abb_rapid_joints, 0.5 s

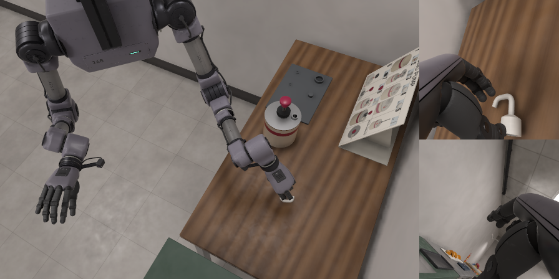R joints -7 9 136 152 36 -158, 524 -238 336, 83 -30 -46, 49 0 87, 96, tips 15 -12 123, 26 105 124, 5 106 125, -16 106 122, -40 102 103. L joints 12 12 88 -10 -70 5, 519 430 67, -14 31 -94, -98 -19 9, 43, tips 15 -18 124, 23 -75 125, 5 -76 125, -11 -40 66, -27 -38 59. Torso joints 478. Base. Camera 961 122 1240, -52 8 -85, 26 96 -7
T_ROB_R: MoveAbsJ [-6.6,9.0,135.7,151.8,35.6,-158.2], vmax, fine, tool0;
T_ROB_R: g_MoveTo 96.0;
T_ROB_R: Set_thumb [15.0,-12.1,123.1];
T_ROB_R: Set_index [25.9,105.4,124.4];
T_ROB_R: Set_middle [5.0,106.3,125.3];
T_ROB_R: Set_ring [-16.1,106.2,121.7];
T_ROB_R: Set_little [-39.7,102.0,103.2];
T_ROB_L: MoveAbsJ [11.8,12.4,87.9,-10.1,-70.4,5.2], vmax, fine, tool0;
T_ROB_L: g_MoveTo 42.5;
T_ROB_L: Set_thumb [15.3,-18.0,124.5];
T_ROB_L: Set_index [23.0,-75.4,125.4];
T_ROB_L: Set_middle [5.0,-75.7,124.9];
T_ROB_L: Set_ring [-11.3,-40.2,66.1];
T_ROB_L: Set_little [-27.1,-37.8,59.4];
Set_torso [478.1];
Set_base [0.0,0.0,0.0];

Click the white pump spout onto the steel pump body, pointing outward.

T_ROB_R: MoveAbsJ [-6.6,9.1,135.7,151.9,35.7,-158.2], vmax, fine, tool0;
T_ROB_L: MoveAbsJ [20.5,6.3,74.3,-30.3,-79.9,38.6], vmax, fine, tool0;
T_ROB_L: g_MoveTo 42.7;
T_ROB_L: Set_thumb [14.9,-17.7,124.5];
T_ROB_L: Set_index [23.4,-75.4,125.4];
T_ROB_L: Set_ring [-11.3,-40.2,66.2];
T_ROB_L: Set_little [-27.2,-37.6,58.9];
Set_base [0.1,0.2,0.0];
